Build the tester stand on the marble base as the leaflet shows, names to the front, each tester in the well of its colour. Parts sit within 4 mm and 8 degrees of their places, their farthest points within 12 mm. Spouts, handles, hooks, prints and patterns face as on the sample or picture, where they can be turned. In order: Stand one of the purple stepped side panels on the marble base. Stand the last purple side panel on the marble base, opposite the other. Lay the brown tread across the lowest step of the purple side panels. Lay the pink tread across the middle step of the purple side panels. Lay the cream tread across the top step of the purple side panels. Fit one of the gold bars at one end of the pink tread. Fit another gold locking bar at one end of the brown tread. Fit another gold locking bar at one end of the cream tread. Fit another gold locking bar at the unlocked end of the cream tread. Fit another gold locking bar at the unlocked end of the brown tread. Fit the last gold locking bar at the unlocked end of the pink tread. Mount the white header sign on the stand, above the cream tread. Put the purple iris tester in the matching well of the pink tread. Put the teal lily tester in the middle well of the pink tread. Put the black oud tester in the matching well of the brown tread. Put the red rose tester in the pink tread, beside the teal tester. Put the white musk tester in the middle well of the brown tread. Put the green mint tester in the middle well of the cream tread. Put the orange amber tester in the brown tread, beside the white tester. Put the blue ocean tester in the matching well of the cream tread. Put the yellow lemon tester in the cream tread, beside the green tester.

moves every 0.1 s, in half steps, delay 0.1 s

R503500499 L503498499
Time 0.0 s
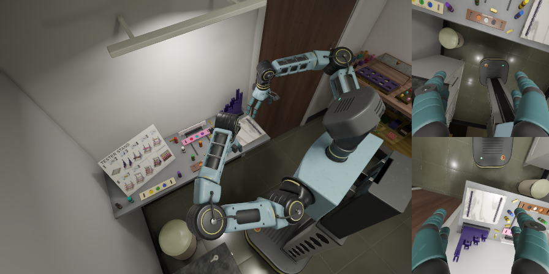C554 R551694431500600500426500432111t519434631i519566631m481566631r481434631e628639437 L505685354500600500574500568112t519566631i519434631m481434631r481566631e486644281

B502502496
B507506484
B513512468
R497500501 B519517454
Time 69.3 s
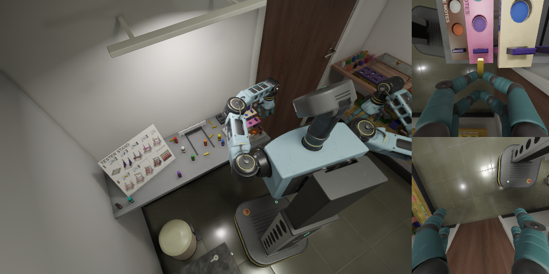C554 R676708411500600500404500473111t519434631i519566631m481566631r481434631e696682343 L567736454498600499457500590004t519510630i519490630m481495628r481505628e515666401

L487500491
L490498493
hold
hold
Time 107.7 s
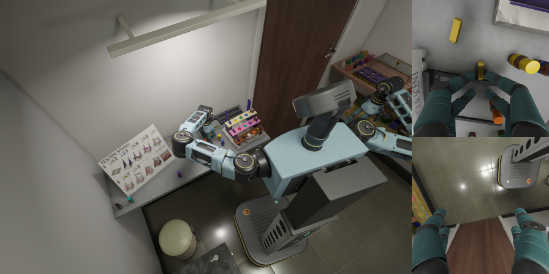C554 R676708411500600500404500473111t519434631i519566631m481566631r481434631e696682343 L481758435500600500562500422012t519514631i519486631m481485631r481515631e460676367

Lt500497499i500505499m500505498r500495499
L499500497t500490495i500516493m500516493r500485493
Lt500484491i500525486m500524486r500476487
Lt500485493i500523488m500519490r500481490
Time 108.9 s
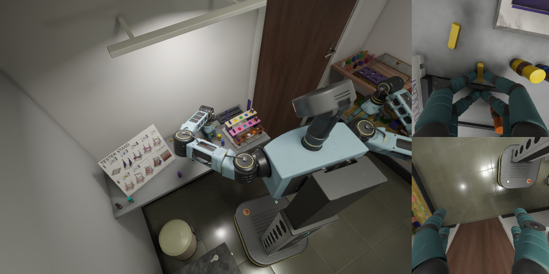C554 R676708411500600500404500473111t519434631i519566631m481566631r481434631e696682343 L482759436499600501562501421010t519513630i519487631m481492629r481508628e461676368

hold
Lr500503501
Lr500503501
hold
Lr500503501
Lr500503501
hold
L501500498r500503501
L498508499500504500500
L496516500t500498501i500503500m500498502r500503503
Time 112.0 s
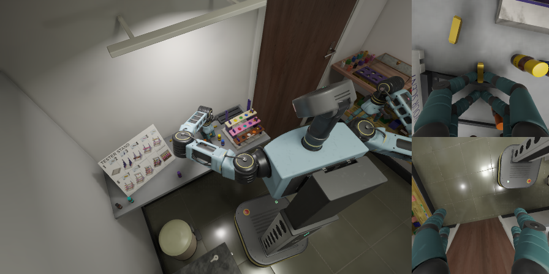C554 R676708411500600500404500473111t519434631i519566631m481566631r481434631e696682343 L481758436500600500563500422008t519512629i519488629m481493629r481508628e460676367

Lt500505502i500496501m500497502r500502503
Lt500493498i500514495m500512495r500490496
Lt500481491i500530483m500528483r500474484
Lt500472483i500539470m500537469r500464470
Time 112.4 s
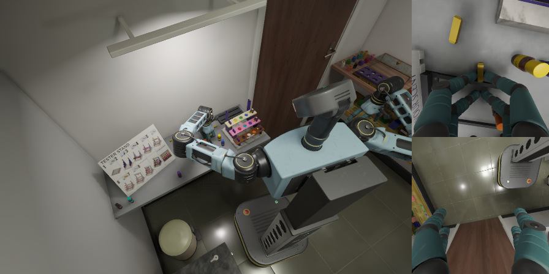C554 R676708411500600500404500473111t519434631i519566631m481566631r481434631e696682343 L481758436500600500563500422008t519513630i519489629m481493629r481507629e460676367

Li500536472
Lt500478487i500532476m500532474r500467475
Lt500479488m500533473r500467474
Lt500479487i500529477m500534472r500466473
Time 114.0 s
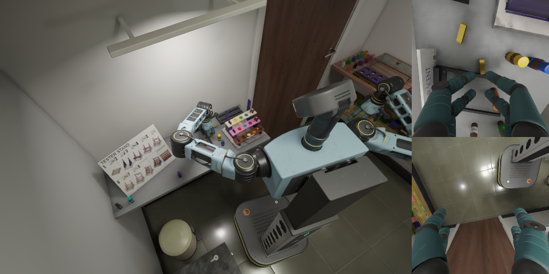C554 R676708411500600500404500473111t519434631i519566631m481566631r481434631e696682343 L481751436500600500563500422016t519516631i519484631m481484631r481516631e459673366

L502500496499500502500
L505510496494494508500
L507522495487488516500
L507536495488488514500
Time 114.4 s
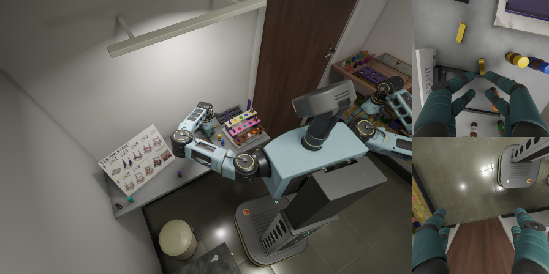C554 R676708410500600500404500473111t519434631i519566631m481566631r481434631e696682343 L481752435497600498564500423016t519516631i519484631m481484631r481516631e460674368

L505540496
L502530496
L499514497
hold
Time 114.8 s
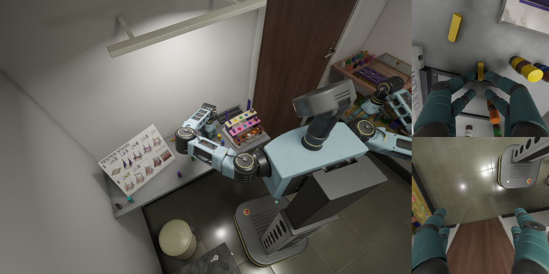C554 R676708411500600500404500473111t519434631i519566631m481566631r481434631e696682342 L482758435492599493567500426016t519516631i519484631m481484631r481516631e462676371

Lt500495500i500505500m500505500r500495500
hold
Lt500495500i500505500m500505500r500495500
Lt500493497i500511496m500511496r500489496
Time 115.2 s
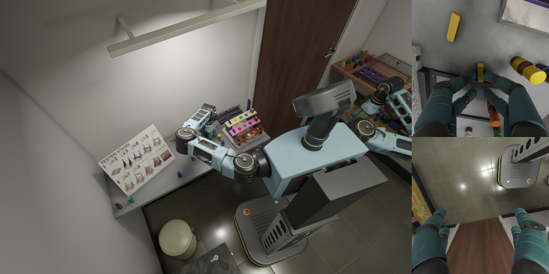C554 R676708411500600500404500473111t519434631i519566631m481566631r481434631e696682343 L482758435492599493567500426009t519512631i519487631m481488631r481512631e462676371

L499500497t500486493i500521489m500521489r500479489
Lt500485492i500523487m500521488r500478488
Lt500488494i500520490m500514492r500485492
Lt500489495i500519491m500513493r500486493
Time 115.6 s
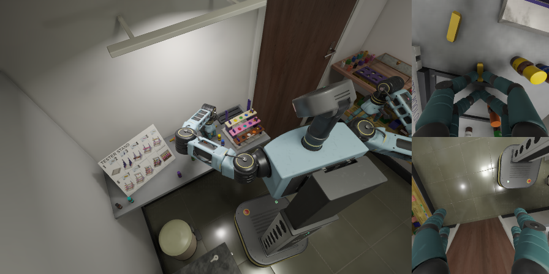C554 R676708411500600500404500473111t519434631i519566631m481566631r481434631e696682343 L482758435492599493567500426004t519509630i519490630m481495628r481505629e462676371

hold
Li500519490m500514493r500486492
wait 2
L501476498
L501452498
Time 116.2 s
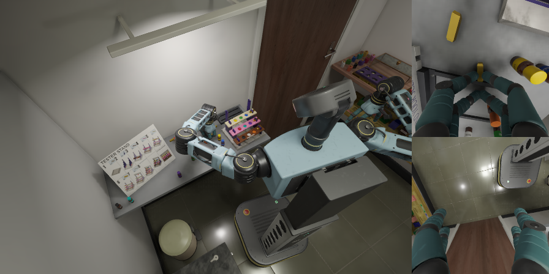C554 R676708411500600500404500473111t519434631i519566631m481566631r481434631e696682342 L482757435492599493567500426004t519510630i519490630m481494629r481505629e462675371

L505422491
Re501500498 L510402480500502500500e486456479
L530390473500508500500
L550388470500514500500
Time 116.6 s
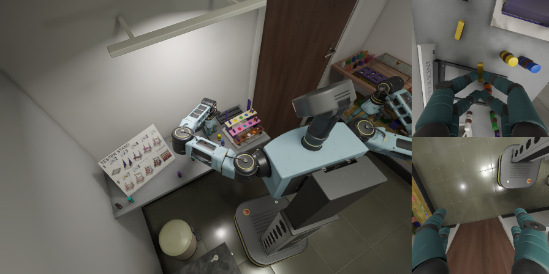C554 R676708411500600500404500473111t519434631i519566631m481566631r481434631e696682342 L484741433492600494566501425004t519510630i519490630m481494629r481505629e460668367

L575402478498524499500
L589420490498530499500
L583448501498528499500
L566472503499520497500
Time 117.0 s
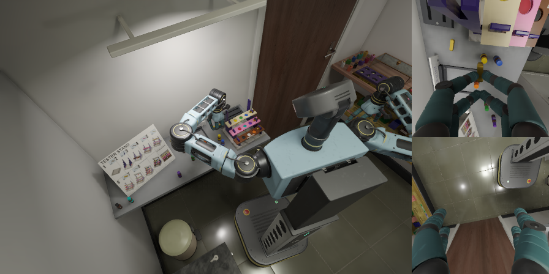C554 R676708411500600500404500474111t519434631i519566631m481566631r481434631e696682343 L498726430491600496553501415004t519510630i519490630m481494629r481505629e461663369

L538490500498512499500
L516496499
hold
L499498497501500498500
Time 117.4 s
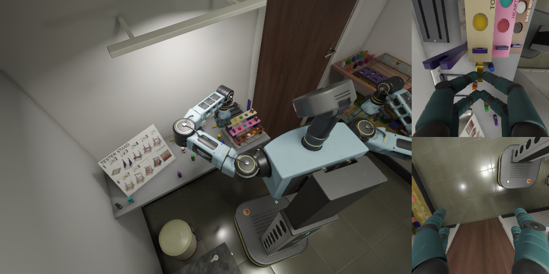C554 R676708411500600500404500473111t519434631i519566631m481566631r481434631e696682342 L503725431491600495549500413004t519510630i519490630m481494629r481505629e463662372

hold
L499500497
L501502498
L505510503
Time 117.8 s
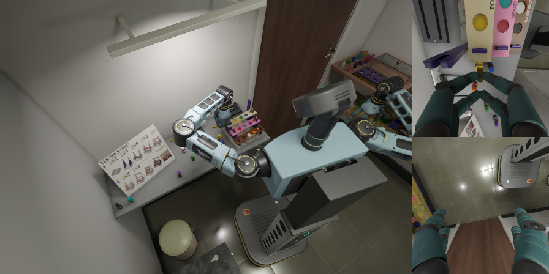C554 R676708411500600500404500473111t519434631i519566631m481566631r481434631e696682342 L503725431492600496549500413004t519510630i519490630m481494629r481505629e463662371

L511516506
L514514507
L514508507
L512502506
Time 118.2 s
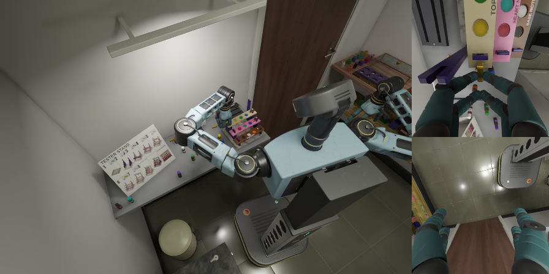C554 R676708411500600500404500473111t519434631i519566631m481566631r481434631e696682342 L505727432492600496549500413004t519510630i519490630m481494629r481505629e464663374

L512500504
L508500502
hold
hold
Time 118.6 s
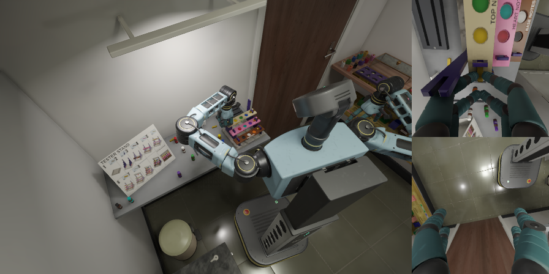C554 R676708411500600500404500473111t519434631i519566631m481566631r481434631e696682342 L507727433492600496549500413004t519510630i519490630m481494629r481505629e465664375

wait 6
Lt500495498i500510496m500507497r500493497
Lt499500500i500499500m500499500r500499500
Lt500502500i500498500m500498500r500502500
L497500496t500504500i500496500m500496500r500504500
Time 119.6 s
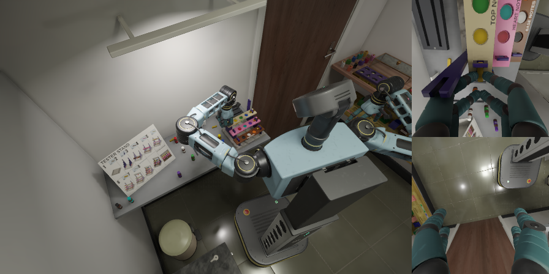C554 R676708411500600500404500473111t519434631i519566631m481566631r481434631e696682342 L507727433492600496549500413007t518511630i519488631m481493629r481506629e465664375

hold
Lm500497500r500504500
Lm500496501r500505501
Lt500501500i500499500m500495501r500505501
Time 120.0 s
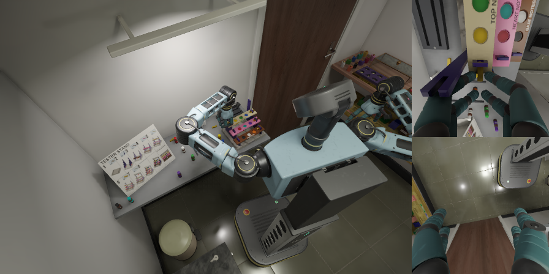C554 R676708411500600500404500473111t519434631i519566631m481566631r481434631e696682342 L507727433492600496549500413013t519514630i519485631m481489629r481510629e465664375

L494498495i500499500m500496501r500505501
L480498487t500502500m500497501e489490483
L469498482t500501501m500498501r500502501e483494476
L465498480
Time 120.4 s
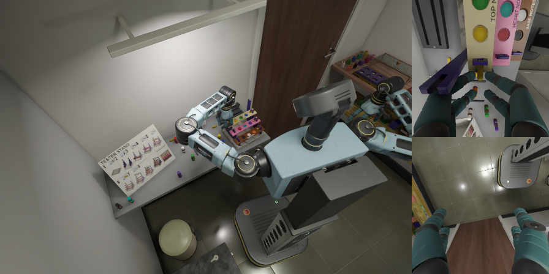C554 R676709411500600500404500473111t519434631i519566631m481566631r481434631e696682343 L505727432492600496549500413015t519516630i519484631m481485630r481515630e464663372

L477500479502500496500r500501501
L491502479504500493500
L502504479506500489500
L507504479506500489500m500499500
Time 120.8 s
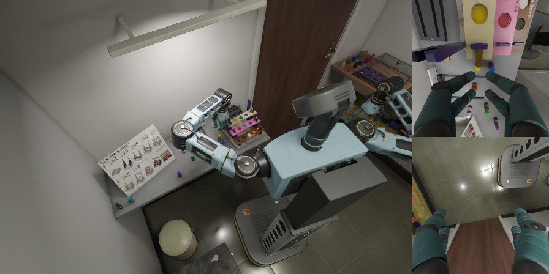C554 R676708411500600500404500474111t519434631i519566631m481566631r481434631e696682343 L501727429494600497549500413016t519516631i519484631m481484631r481516631e461663368

L512502486505498491500
L518500496503498495500
L523500508
L526500511
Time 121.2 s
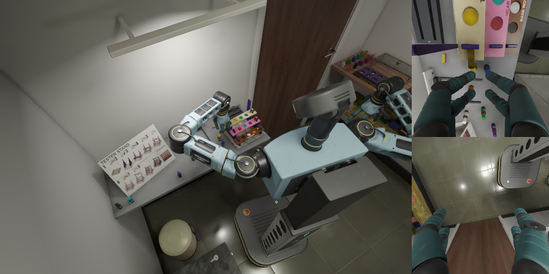C554 R676708410500600500404500473111t519434631i519566631m481566631r481434631e696682343 L504728427499600500549500413016t519516631i519484631m481484631r481516631e460664366

L521500511
hold
hold
hold
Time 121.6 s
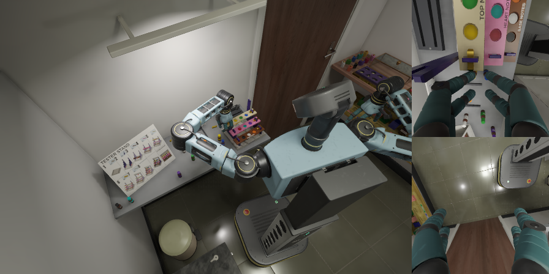C554 R676709411500600500404500473111t519434631i519566631m481566631r481434631e696682343 L507728429499600500549500413016t519516631i519484631m481483631r481516631e461664369

L483496493
L465496498500502500500
L449496528498504504500
L441502566495508509500
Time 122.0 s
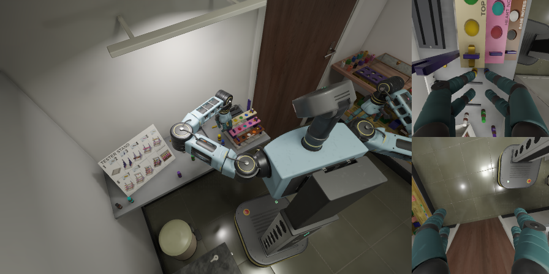C554 R676708411500600500404500473111t519434631i519566631m481566631r481434631e696682343 L504728429499600500549500413016t519516631i519484631m481483631r481516631e460664367

L439522599492514516500
L443550613491518522500e570514591
L453582604491522527500e582528593
L462598582492522528500
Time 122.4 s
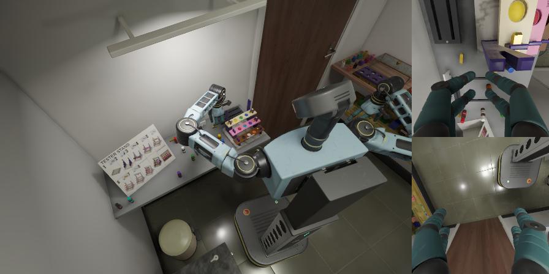C554 R676708411500600500404500473111t519434631i519566631m481566631r481434631e696682343 L493733446490599494541499409016t519516631i519484631m481483631r481516631e471667382

L472594549494520524500
L483574520497514519500
L491544504
L496520498502504505500
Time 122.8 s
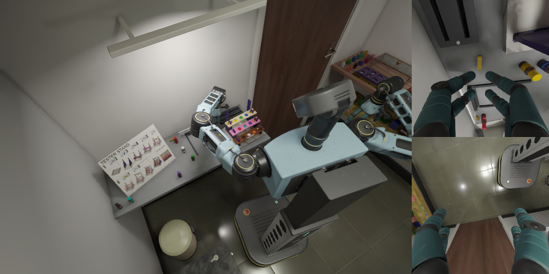C554 R676709411500600500404500473111t519434631i519566631m481566631r481434631e696682342 L488749455477597491531499405016t519516631i519484631m481483631r481516631e480674389

hold
hold
hold
L500516500
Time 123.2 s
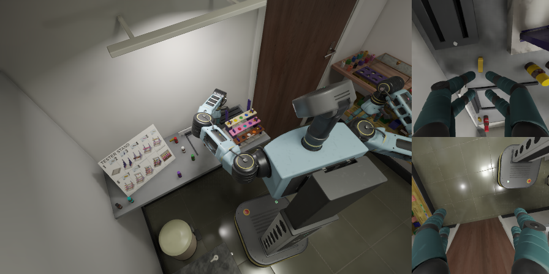C554 R676708411500600500404500473111t519434631i519566631m481566631r481434631e696682343 L488750455475596492530500405016t519516631i519484631m481483631r481516631e480674389

L500530500
L501538498
L499534497
L499522497
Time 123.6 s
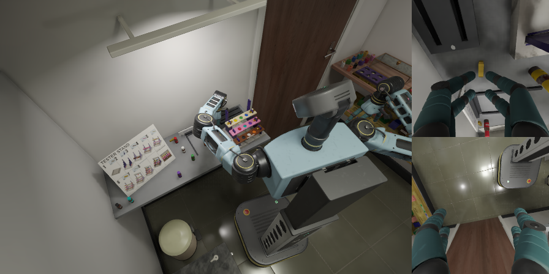C554 R676708411500600500404500473111t519434631i519566631m481566631r481434631e696682343 L488755455475596492530500405016t519516631i519484631m481483631r481516631e482677390

L499510497
hold
Lt500495500i500504500m500504500r500495500
hold
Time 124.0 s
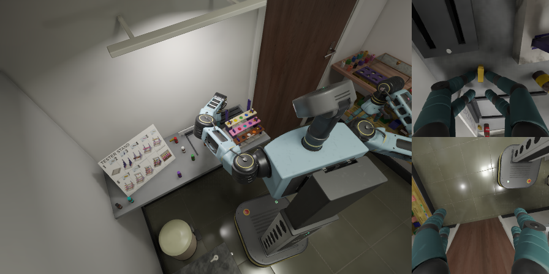C554 R676708410500600500404500473111t519434631i519566631m481566631r481434631e696682343 L488757455475597492530500405015t518516631i519484631m481483631r481516631e482678390

Li500504500m500504500r500495500
Lt500496499i500505499m500505499r500494498
L500502500t500490496i500514494m500514494r500485493
L508502511t500485492i500522489m500521489r500479488
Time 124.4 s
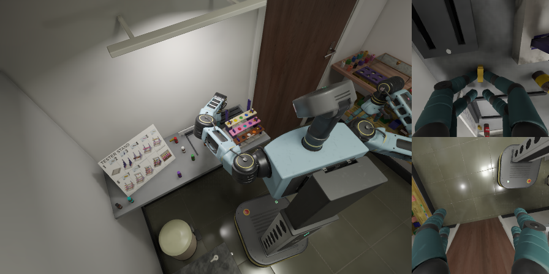C554 R676709411500600500404500473111t519434631i519566631m481566631r481434631e696682343 L488757455475597492530500405007t518511631i519489631m481489630r481509630e482678390

L518500521t500487494i500518491m500515492r500485492
L525498526t500489496i500516493m500512495r500489495
L526498525t500492497i500512495m500509496r500492496
L517498516t500497499i500504499m500503499r500497499
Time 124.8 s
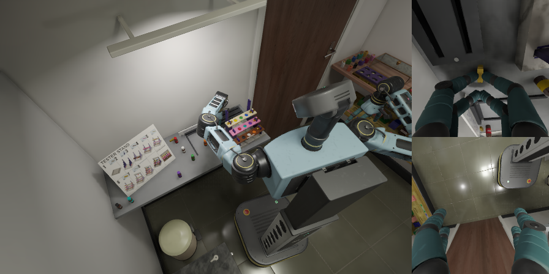C554 R676709411500600500404500473111t519434631i519566631m481566631r481434631e696682343 L491757459475597492530500405004t518510630i519489630m481494629r481505628e488679393

L508498506503500499500t500501500i500499500m500499500r500501500
Lt500503500i500497500m500497500r500503500
Lt500503499m500497499
hold
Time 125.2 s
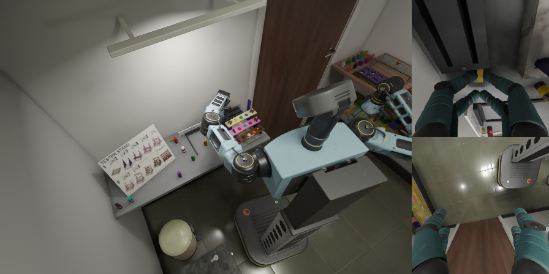C554 R676708411500600500404500473111t519434631i519566631m481566631r481434631e696682343 L493757461475597493530501405009t518512630i519487631m481491629r481507629e489679394

Lt500502500i500499500m500497500r500504500
Lt500502501i500498500m500496502r500506502
Lt500502501m500495502r500506502
Lt500502501i500498500m500496502r500505502
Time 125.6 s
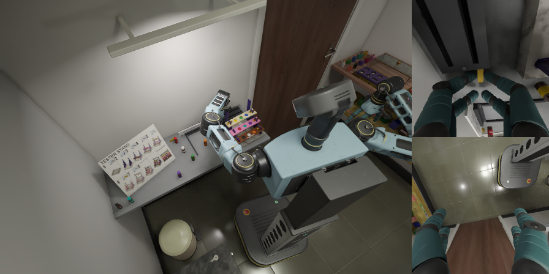C554 R676709411500600500404500473111t519434631i519566631m481566631r481434631e696682343 L493757461475597493530501405013t518515630i519485631m481488629r481512629e489679394

Lm500497501
Lm500498501r500502501
hold
Lr500501500
L499496497
L499480497
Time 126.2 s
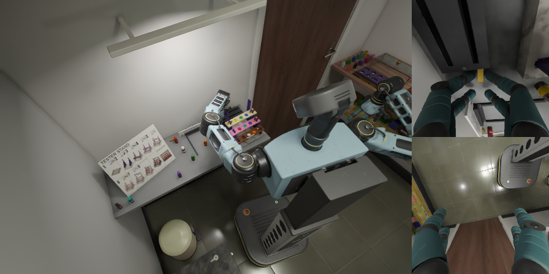C554 R676708411500600500404500473111t519434631i519566631m481566631r481434631e696682343 L493757461475597493530501405016t518516631i519484631m481484631r481516631e489679394

L496464498502500496500
L489460494506500480500
L480464490510500467500
L476474490510500463500
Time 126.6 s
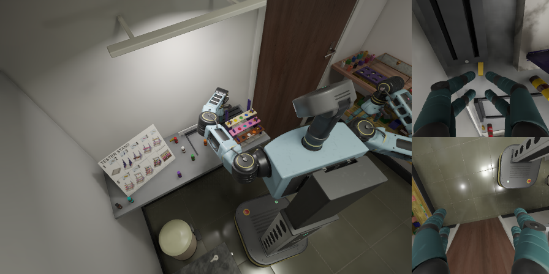C554 R676709411499600500404499473111t519434631i519566631m481566631r481434631e696682343 L492752460481598495530501405016t518516631i519484631m481484631r481516631e486677393

L480484492510500467500
L489492494507500479500
L495498497
hold
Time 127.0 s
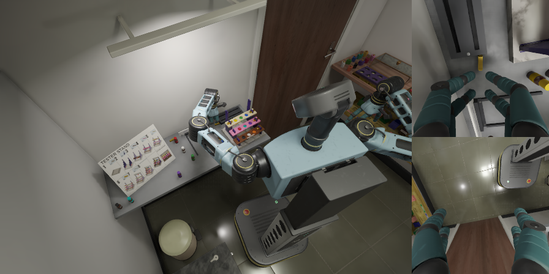C554 R676708411500600500404500473111t519434631i519566631m481566631r481434631e696682343 L490749459500600501530501405016t518516631i519484631m481484631r481516631e476676386

hold
L499498497
L499502497
L499518497
L498538499
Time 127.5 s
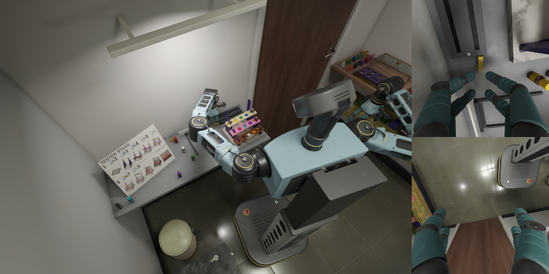C554 R676708411500600500404500473111t519434631i519566631m481566631r481434631e696682343 L490749460500600501530501405016t518516631i519484631m481484631r481516631e476677386

L498548499
L499546497
L499530497500502500500
hold
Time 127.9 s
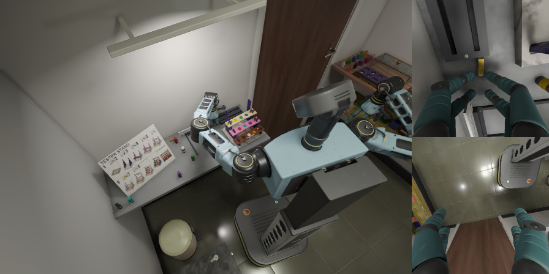C554 R676708411500600500404500473111t519434631i519566631m481566631r481434631e696682343 L490757460500600500530500405016t518516631i519484631m481484631r481516631e478681387

hold
Lt500495500i500504500m500505500r500496500
hold
Lt500495500i500504500m500505500r500496500
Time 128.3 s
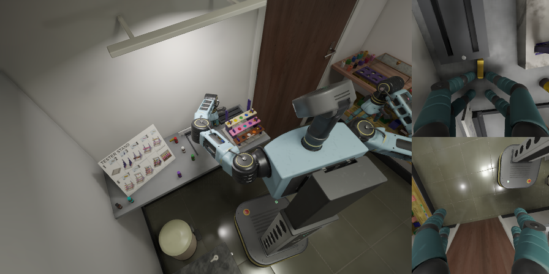C554 R676708411500600500404500473111t519434631i519566631m481566631r481434631e696682343 L490758460500600500530500405012t518514631i519485631m481486631r481514631e478681387

Lt500497499i500504499m500504499r500496499
Lt500489495i500516493m500516493r500484493
Lt500483491i500526486m500525486r500475486
hold
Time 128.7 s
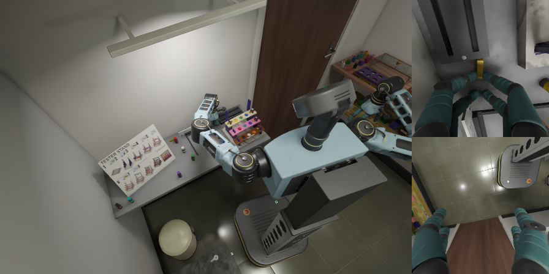C554 R676708411500600500404500473111t519434631i519566631m481566631r481434631e696682343 L490758460500600500530500405005t518510630i519489630m481494629r481506629e478681387

Lt500485493i500523488m500519489r500482490
Lm500518490
Lt500486494m500517490
Li500522488r500483491
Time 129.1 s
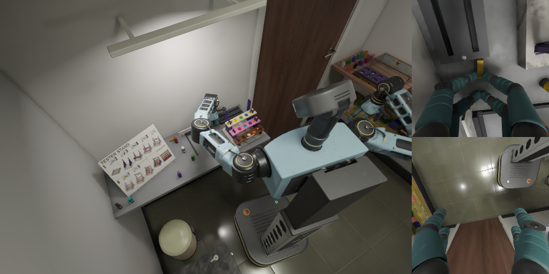C554 R676708411500600500404500473111t519434631i519566631m481566631r481434631e696682343 L490758460500600500530500405004t518509630i519489630m481495629r481506628e478681387

hold
L499496497t500487494i500520490m500515492r500485492
L499478497t500488495i500519491r500486493
L498452495t500489495i500518491m500513493r500487493
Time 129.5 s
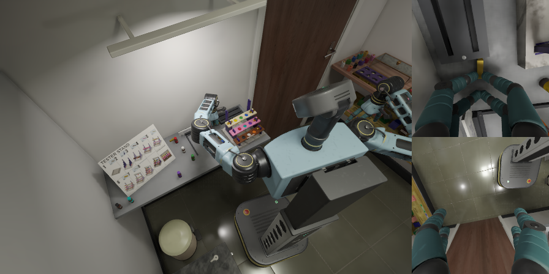C554 R676708411500600500404500473111t519434631i519566631m481566631r481434631e696682343 L490757460500600500530500405004t518509630i519489630m481495629r481506629e478680387

L498424483
L497404467500498500500t500490496i500517492m500512494r500488494
L500392444
L506390424498496499500i500516492m500511494r500489494
